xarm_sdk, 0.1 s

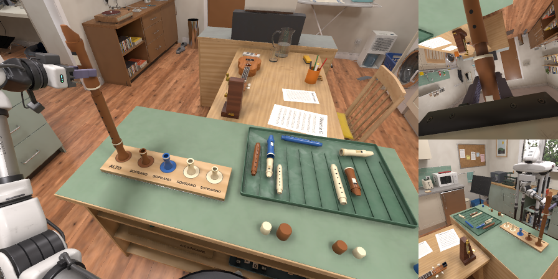R 791 377 385, 87 -36 -34, 39 92 0, 33. Base. Camera 253 4 645, 72 3 -69, 5 -100 0
arm.set_servo_cartesian([791.1, 377.3, 384.9, -180.0, 70.1, 157.4])
arm.set_gripper_position(254)
base.move(0.0, 0.0, 0.0)

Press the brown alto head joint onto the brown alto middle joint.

arm.set_servo_cartesian([791.1, 377.3, 379.9, -180.1, 70.1, 157.3])
arm.set_gripper_position(5)
